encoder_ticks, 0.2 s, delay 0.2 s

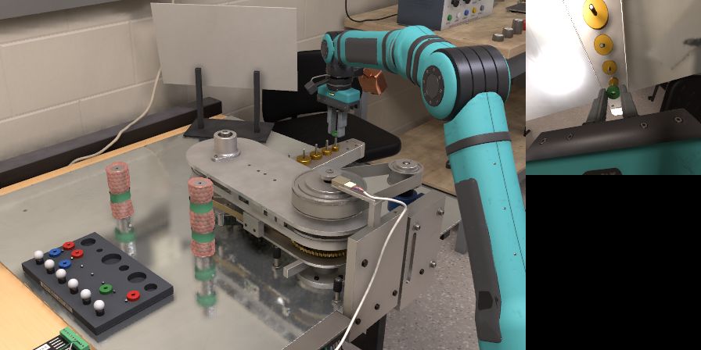R joints 89 30 73 0 77 65, 73 -882 110, 0 0 -100, 43 -90 0, 23. Base. Camera 638 534 730, -22 -87 -45, -97 25 0
3063,2385,2879,2049,2926,2790,23,0,0,2048

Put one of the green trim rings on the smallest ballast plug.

3062,2387,2882,2049,2922,2791,0,0,0,2048
